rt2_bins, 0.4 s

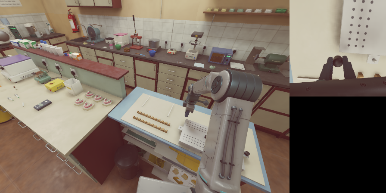R 603 -39 97, 0 0 -100, -99 14 -1, 21. Base. Camera 8 165 724, 75 14 -64, 18 -98 0

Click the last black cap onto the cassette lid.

0 71 155 127 128 127 142 255 128 128 128
